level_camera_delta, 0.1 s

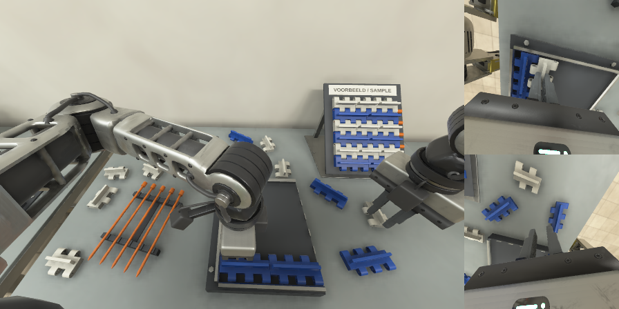R 296 330 162, 0 100 0, 48 0 -88, 21. L 10 372 131, 0 100 0, 3 0 100, 5. Base. Head 10 45. Camera 452, 0 71 71, 100 0 0

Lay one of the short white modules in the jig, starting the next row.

L500508500500500500495 B500500500
